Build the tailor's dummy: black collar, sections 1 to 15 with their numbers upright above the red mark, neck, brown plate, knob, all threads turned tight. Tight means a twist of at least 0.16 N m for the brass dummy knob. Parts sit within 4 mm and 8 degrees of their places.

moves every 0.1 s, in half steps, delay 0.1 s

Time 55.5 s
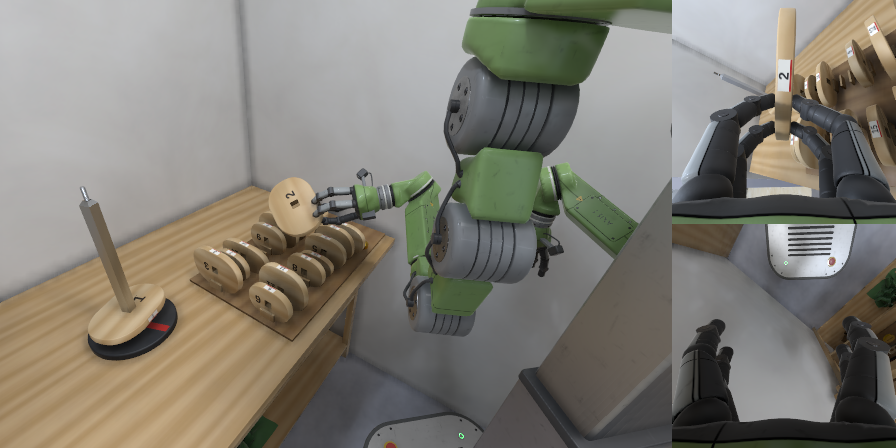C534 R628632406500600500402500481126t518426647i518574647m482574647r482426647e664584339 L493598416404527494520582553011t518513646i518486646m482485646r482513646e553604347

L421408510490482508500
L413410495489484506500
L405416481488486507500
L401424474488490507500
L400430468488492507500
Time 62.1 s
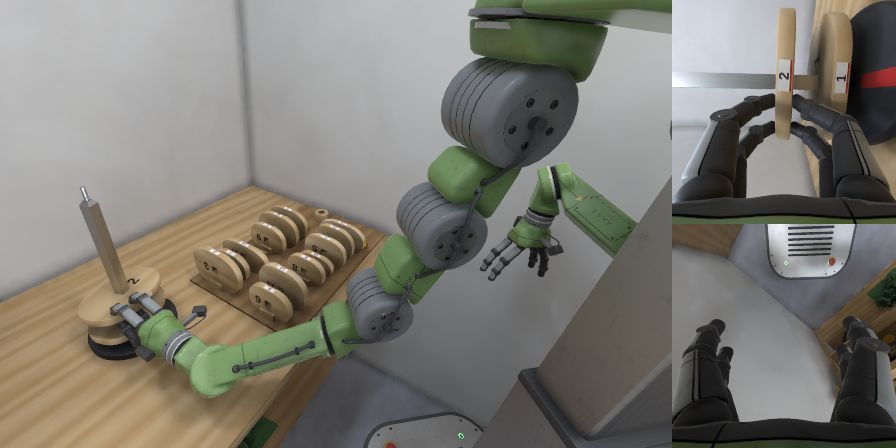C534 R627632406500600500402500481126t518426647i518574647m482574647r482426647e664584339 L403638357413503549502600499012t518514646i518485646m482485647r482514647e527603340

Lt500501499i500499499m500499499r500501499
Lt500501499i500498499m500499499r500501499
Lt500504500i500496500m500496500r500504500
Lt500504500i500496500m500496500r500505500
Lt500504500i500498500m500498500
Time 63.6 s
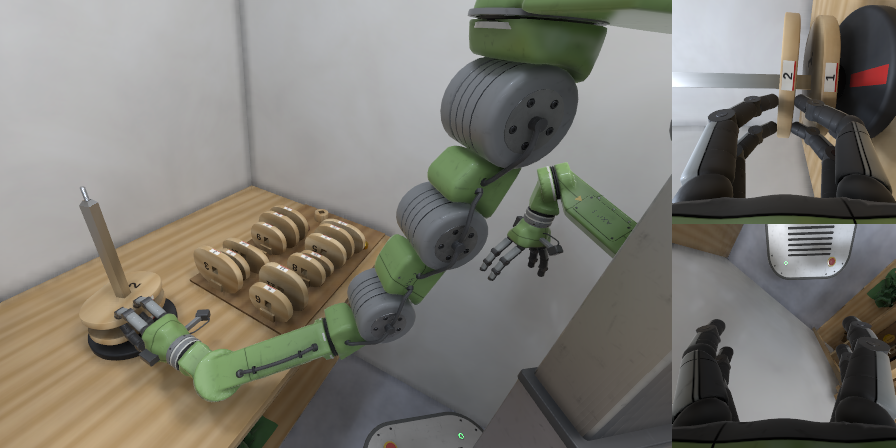C534 R627632406500600500402500481126t518426647i518574647m482574647r482426647e664584339 L406641356413503549502600499016t518518646i518486645m482485646r482516646e528604339

L518504490t500501500i500499500m500501500
L519494489t500502501i500495501m500495501r500504501
L524480494500504496500t500503501i500494501m500494501r500506501
L529468498501506490500r500505501
L532460508506510483500r500502500
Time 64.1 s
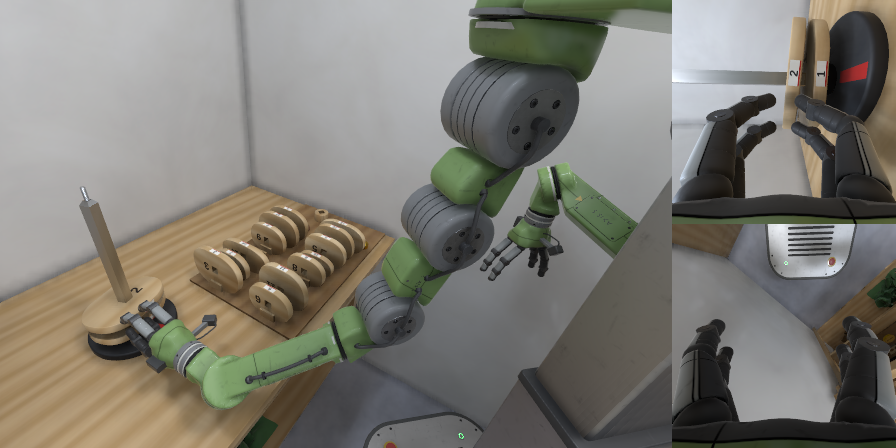C534 R627632406500600500402500481126t518426647i518574647m482574647r482426647e664584340 L410639354414505551505600499022t518520646i518481646m482481646r482519646e534606340

L530456522509516475500
L531456535509518463500
L531458544509516454500
L531462552507510450500
L532466553504504450500
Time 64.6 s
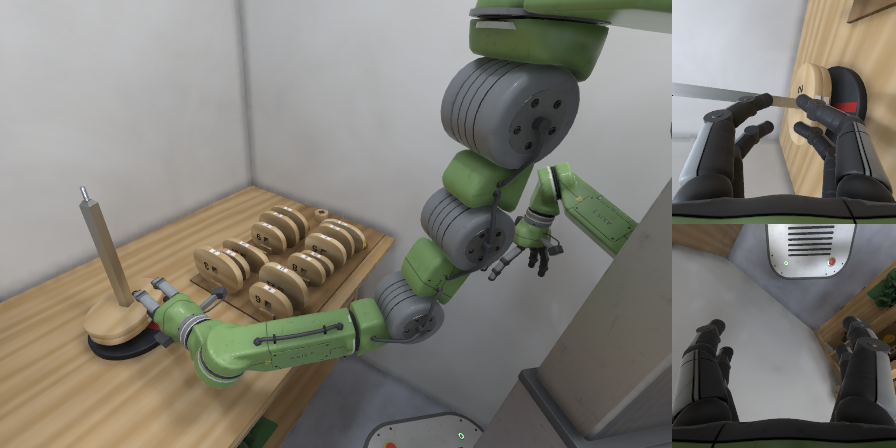C534 R628632406500600500402500481126t518426647i518574647m482574647r482426647e664584340 L420628364428529562541591504024t518520647i518480647m482480646r482520646e540605342

L531472552501496449500
L530476550500490450500
L528480551499482453500
L526486547498476455500
L522490545499472457500
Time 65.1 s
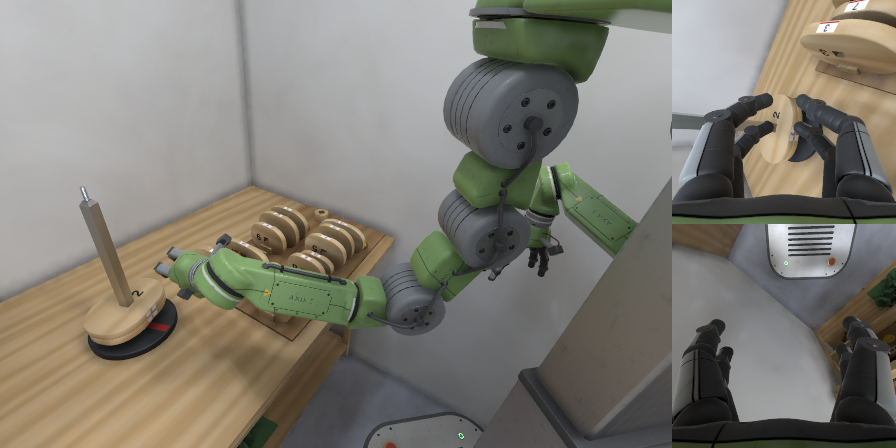C534 R628632406500600500402500481126t518426647i518574647m482574647r482426647e664584340 L428623377440559554575565512025t518520647i518480647m482480646r482520646e540602345

L520492544497470458500
L519494542499466462500
L518498540500462463500
L521502539500458463500
L524502535501456465500
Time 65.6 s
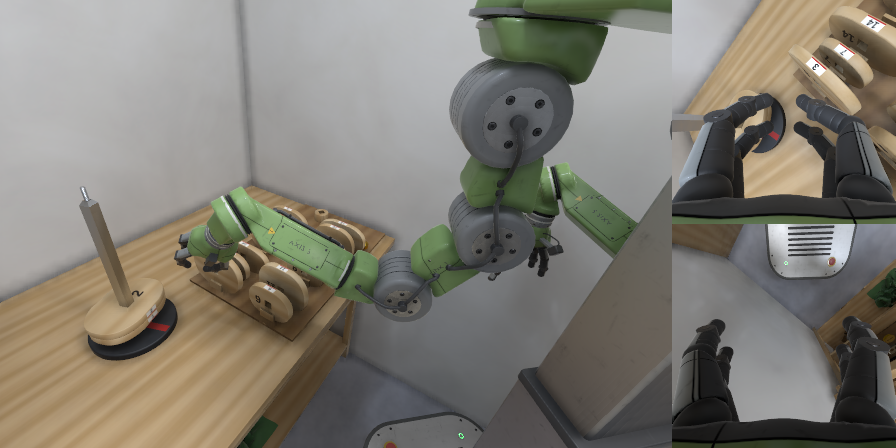C534 R628632406500600500402500481126t518426647i518574647m482574647r482426647e664584339 L432623387450578537585538535025t518520647i518480647m482480646r482520646e535598349

L525504532505456468500
L525506532506456469500
L524508530507456471500
L520508528507454471500
L516508525507458476500
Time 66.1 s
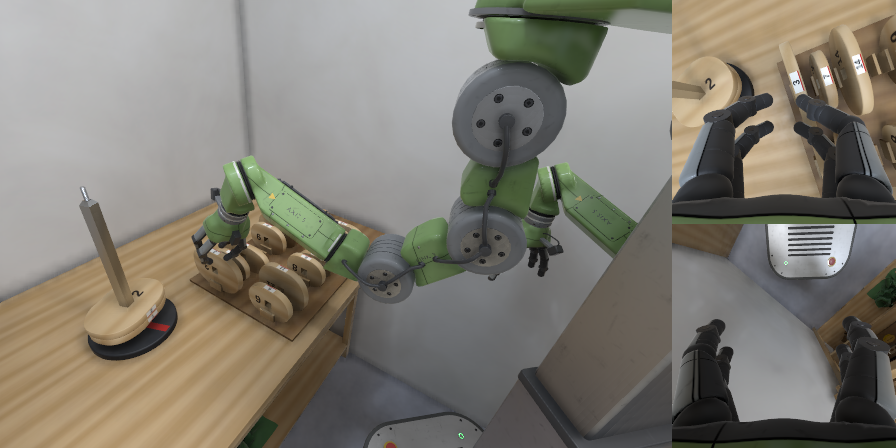C534 R628632406500600500402500481126t518426647i518574647m482574647r482426647e664584339 L439625395462590522571513570025t518520647i518480647m482480646r482520646e530593355

L514506522507464480500
L512506514506472485500
L508502510504482491500
L505500504502492495500
hold
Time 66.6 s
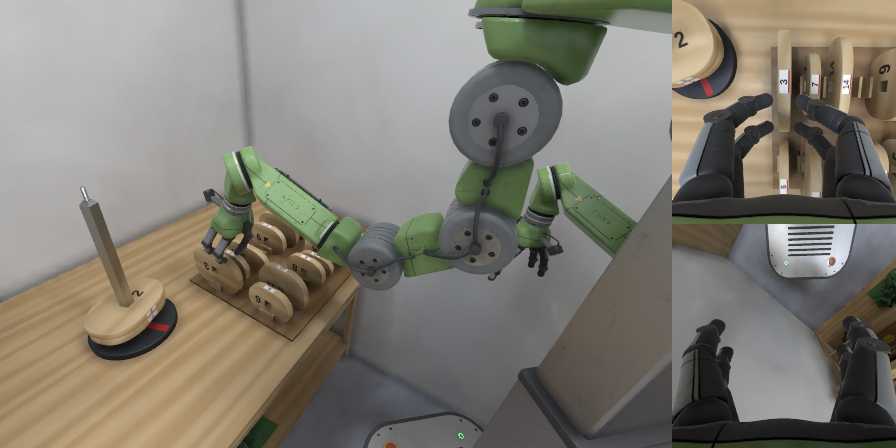C534 R628632406500600500402500481126t518426647i518574647m482574647r482426647e664584339 L442627400470594518551500586025t518520647i518480647m482480646r482520646e527591358

hold
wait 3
L501498497
hold
hold
L502504499
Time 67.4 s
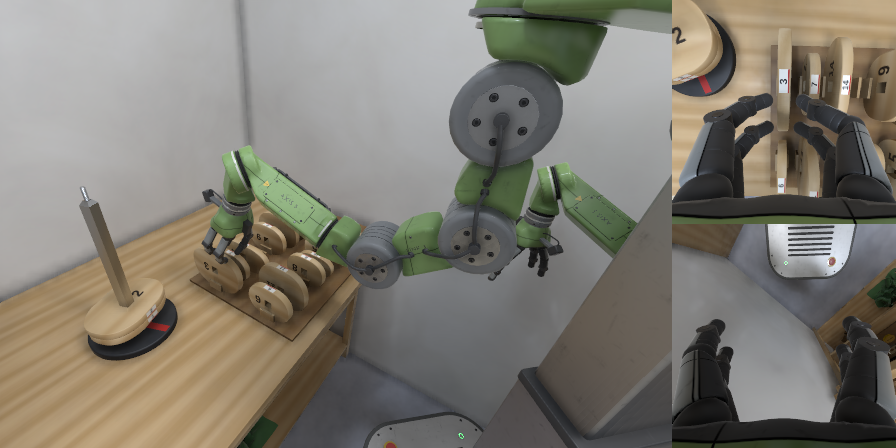C534 R628632406500600500402500481126t518426647i518574647m482574647r482426647e664584339 L442627400471594518551500586025t518520647i518480647m482480646r482520646e527591357

L499510498
L499518498
L501524497499498503500
L501528497
L502530499500500500500
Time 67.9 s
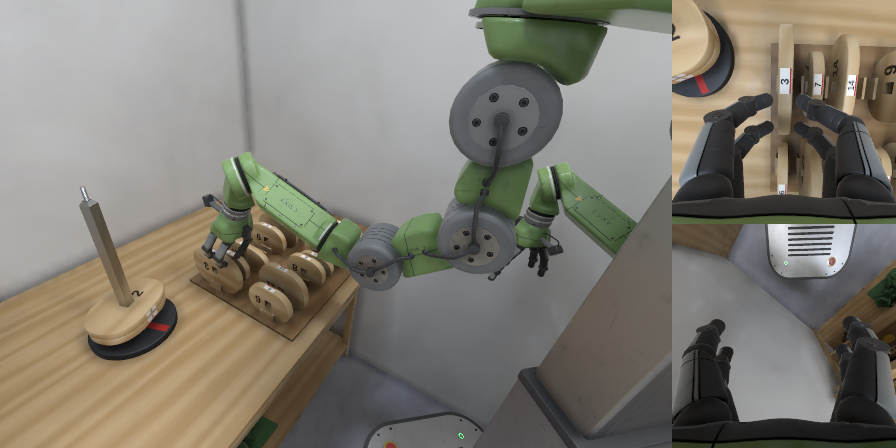C534 R628632406500600500402500481126t518426647i518574647m482574647r482426647e664584339 L441633399470594517550500587025t518520647i518480647m482480646r482520646e528592357

L502522499
L502516499
hold
L502500499
hold
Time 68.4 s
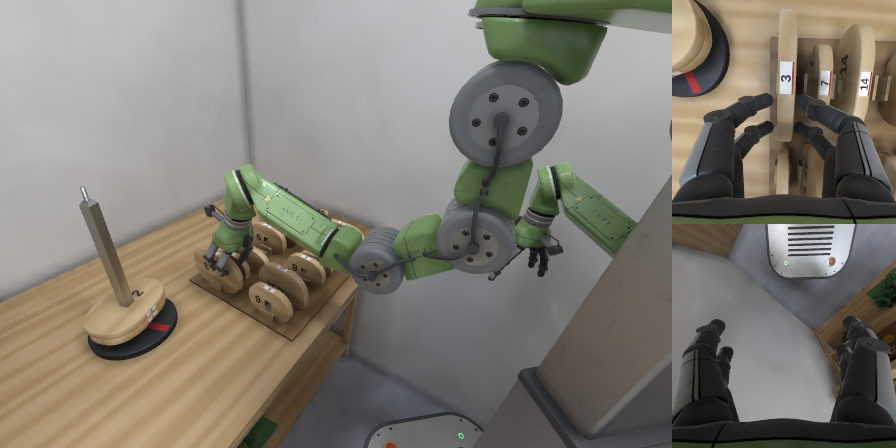C534 R628632406500600500402500481126t518426647i518574647m482574647r482426647e664584339 L441637400470594517550500587025t518520647i518480647m482480646r482520646e528593357

hold
Lt500495500i500505500m500505500r500495500
hold
Lt500495500i500505500m500505500
Lt500495500i500505500m500505500r500495500
Lt500500499i500501500m500499500r500495500
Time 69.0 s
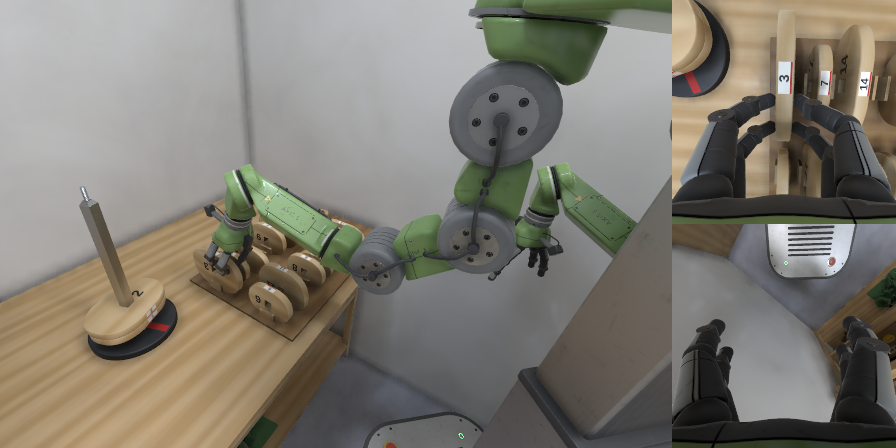C534 R628632406500600500402500481126t518426647i518574647m482574647r482426647e664584339 L441637399470594517550500587015t518515647i518484647m482484647r482516647e528593357

Lt500494498i500509497m500508497r500492497
Lt500483492i500524488m500524488r500478489
Lt500474487i500536479m500537479r500467480
L502494499t500473485i500538476m500538476r500465478
L502488499i500537477m500537477
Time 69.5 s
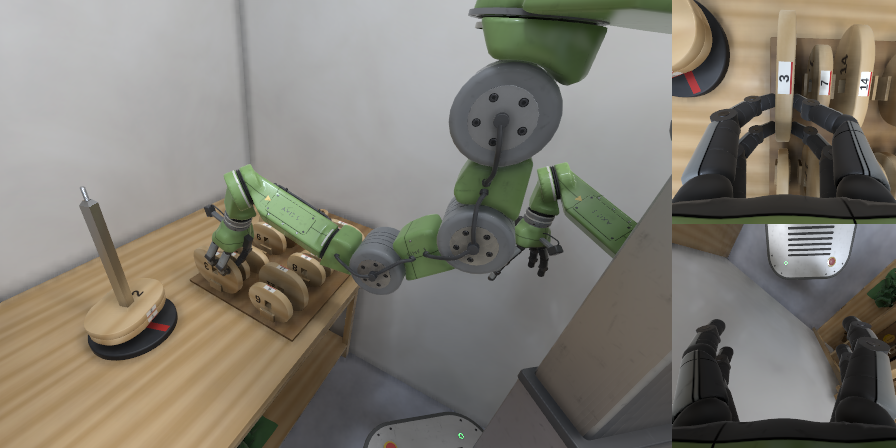C534 R628632406500600500402500481126t518426647i518574647m482574647r482426647e664584339 L441636399470594517550500587011t518514646i518486646m482486646r482513646e528593357

L502472499e496498502
L504450498e493492504
L503426496e485484506
L501404497499502503500
L497390495497504506500
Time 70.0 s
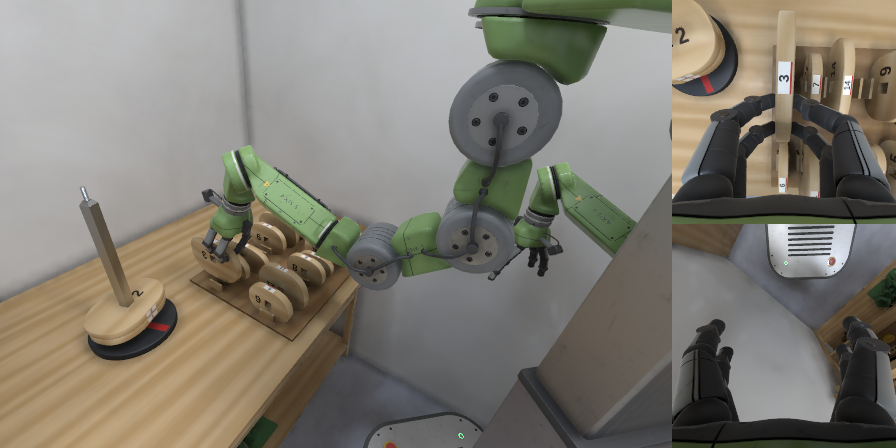C534 R627632406500600500402500481126t518426647i518574647m482574647r482426647e664584339 L441618399469594517551501586011t518513646i518486646m482486646r482513646e526590358

L492380490494506510500
L487376484493510516500
L479376479491514521500
L476378477488516525500
L471380477488516527500e470470512
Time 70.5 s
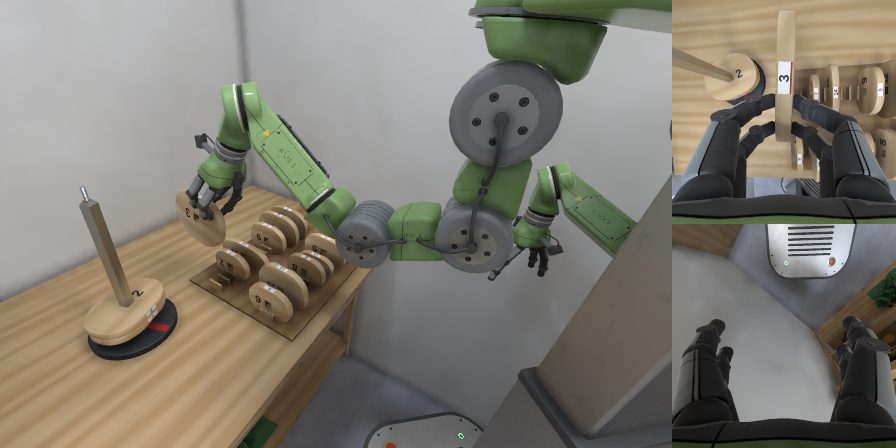C534 R628632406500600500402500481126t518426647i518574647m482574647r482426647e664584339 L436589395456589514558516580011t518513646i518486646m482486646r482513646e520579360

Re500500500 L464384476487518530500e464476513
Re500496500 L457388476485520531500e460476511
L452394474484520534500
L446402473484522536500
L442412470484524541500
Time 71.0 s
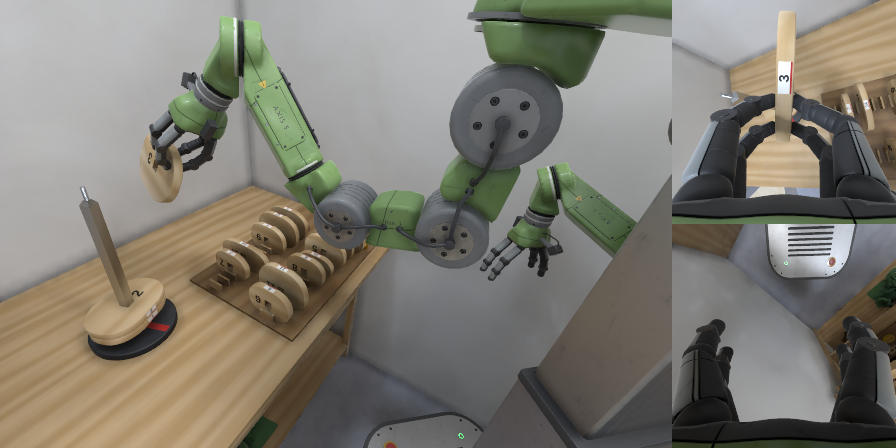C534 R627632406500600500402500481126t518426647i518574647m482574647r482426647e664584339 L423560388434575512563545564011t518513646i518486646m482486646r482513646e509573363

L441426464482526542500
L442442461480526543500
L445458458481526545500
L450476455481526545500
L459494450481526545500
